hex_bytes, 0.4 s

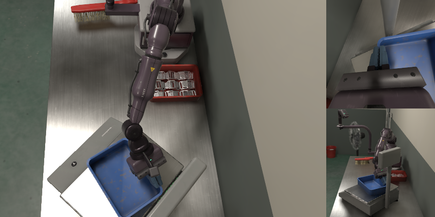R 94 903 199, 43 67 -61, -82 0 -58, 3. Camera 1060, 11 89 43, 99 -13 0

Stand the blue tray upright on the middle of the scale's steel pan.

7FB8028097FC8037F7A49
